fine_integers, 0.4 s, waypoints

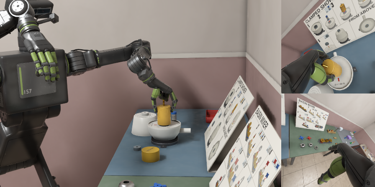R 520 -158 375, 0 0 -100, 100 0 0, 96, tips 15 -12 123, 21 106 124, 4 106 125, -13 107 122, -28 104 102. L 434 398 144, 0 -1 -100, -53 -85 1, 48, tips 16 -16 125, 24 -79 125, 5 -79 125, -10 -43 56, -22 -42 51. Base. Camera 1690 -723 586, -76 61 -22, 63 78 -4
52000,-15828,37484,-22209,-22210,46,9600,1496,-1202,12307,2111,10564,12424,395,10632,12533,-1254,10668,12163,-2814,10435,10223,43367,39764,14351,30137,-8563,-30,4823,1575,-1584,12453,2417,-7924,12537,546,-7890,12528,-1047,-4266,5590,-2189,-4157,5101,0,0,0

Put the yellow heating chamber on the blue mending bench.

52032,-15815,37482,-22205,-22208,26,9600,1492,-1200,12307,2112,10562,12425,393,10631,12533,-1256,10666,12164,-2816,10434,10224,43597,39746,14902,31151,4308,-73,3322,1852,-4460,11761,2193,-6638,12351,611,-6476,12201,-1021,-4244,5588,-2112,-4069,5162,1,1,-4
